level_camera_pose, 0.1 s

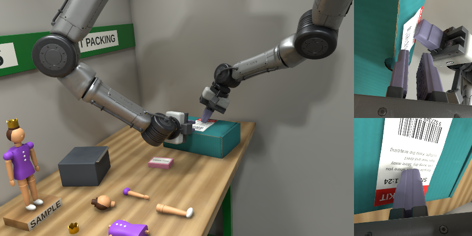R 75 355 1053, -50 86 3, -86 -50 5, 0. L 14 346 959, 52 26 81, 14 -97 22, 14. Base. Camera 445, -2 31 95, 100 7 0
R519589513450586503414450505000 L504586490552526581514403522014 B500500500

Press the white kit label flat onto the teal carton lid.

R519590513450586503414450505000 L502588487553526581514403521014
